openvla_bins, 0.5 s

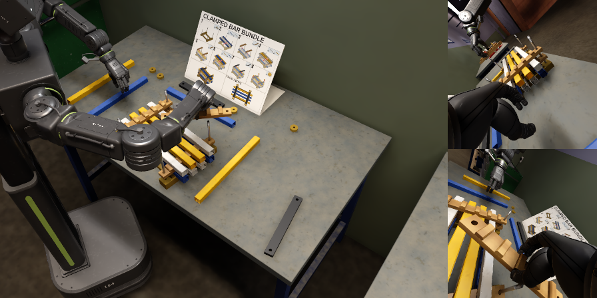R -96 -125 1426, -1 63 78, -15 -77 62, 25, tips 13 21 104, 20 58 105, 5 58 105, -8 35 48, -18 34 44. L -417 -247 1656, 5 67 74, -73 -48 48, 33, tips 13 -16 105, 20 -62 105, 6 -62 105, -9 -34 55, -18 -33 49. Base. Camera 1190, -2 -66 -75

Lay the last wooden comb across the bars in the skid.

109 167 103 147 66 67 32 128 128 128 128 128 128 128 128 128 128 128 128 128 128 128 67 86 201 129 124 125 105 128 128 128 128 128 128 128 128 128 128 128 128 128 128 128 128 128 128
